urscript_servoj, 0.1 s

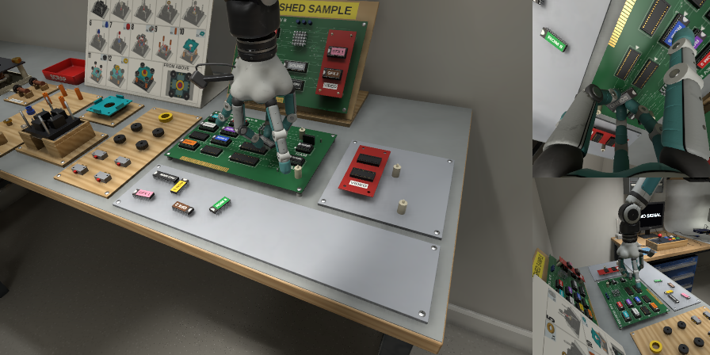R joints -15 49 95 0 36 20, 602 149 63, 0 0 -100, 100 -8 0, 13, tips 0 -15 146, 100 -33 140, 8 12 146, -8 12 146, -90 -29 145. Torso joints 807. Camera 269 -257 406, 48 60 -64, 74 -67 -7
servoj([-0.2695, 0.8510, 1.6644, -0.0068, 0.6244, 0.3569])
rq_move(234)
set_thumb([0.000, -0.015, 0.146])
set_index([0.100, -0.033, 0.140])
set_middle([0.008, 0.012, 0.146])
set_ring([-0.008, 0.012, 0.146])
set_little([-0.090, -0.029, 0.145])
set_torso([0.807])

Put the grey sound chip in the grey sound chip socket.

servoj([-0.3272, 0.8968, 1.5865, -0.0062, 0.6574, 0.0965])
rq_move(254)
set_thumb([0.000, -0.006, 0.141])
set_middle([0.006, 0.006, 0.144])
set_ring([-0.005, 0.006, 0.142])
set_little([-0.089, -0.029, 0.145])
